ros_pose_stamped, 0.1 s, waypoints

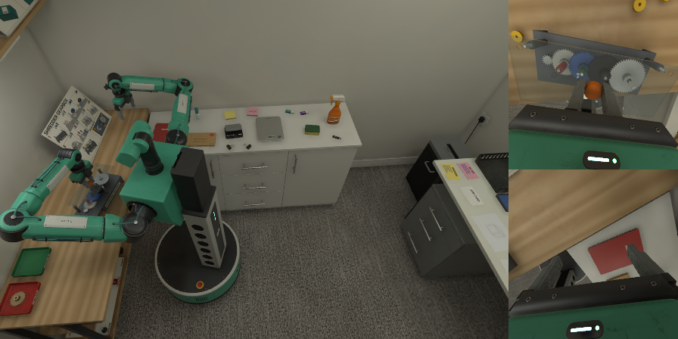R 457 -463 214, 1 0 -100, -8 -100 0, 110. L 441 28 166, 1 0 -100, 0 -100 0, 27. Base. Camera -552 720 1406, 13 -60 -79, -98 -20 0
right_pose: {position: {x: 0.4569, y: -0.4629, z: 0.2143}, orientation: {x: -0.999, y: 0.038, z: -0.003, w: 0.001}}
right_gripper: {position: 0.1100}
left_pose: {position: {x: 0.4415, y: 0.0284, z: 0.1656}, orientation: {x: -1.000, y: 0.000, z: -0.003, w: 0.001}}
left_gripper: {position: 0.0267}
base: {forward: 0.0000, left: 0.0000, turn_left: 0.000}

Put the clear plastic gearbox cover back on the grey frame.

right_pose: {position: {x: 0.4572, y: -0.4633, z: 0.2140}, orientation: {x: -0.999, y: 0.038, z: -0.003, w: 0.001}}
left_pose: {position: {x: 0.4423, y: 0.0288, z: 0.1669}, orientation: {x: -1.000, y: 0.000, z: -0.003, w: 0.000}}
left_gripper: {position: 0.0000}
base: {forward: 0.0004, left: 0.0008, turn_left: -0.001}
